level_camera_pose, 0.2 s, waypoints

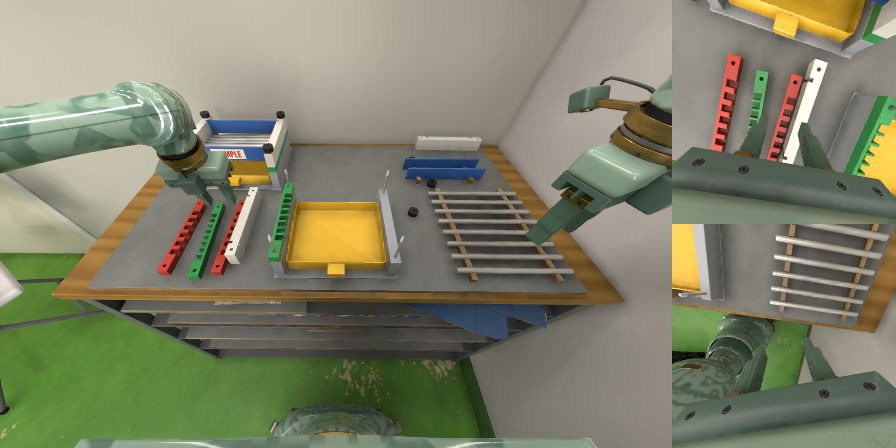R 300 238 192, 0 100 0, 94 0 35, 50. L -259 347 362, -1 98 19, 100 0 5, 42. Base. Head 0 50. Camera 456, 0 77 64, 100 0 0
R575560298500600500594500535050 L435587341499598519600500505042 B500500500 E500500

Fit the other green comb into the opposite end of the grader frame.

L423592343498597525600501507042
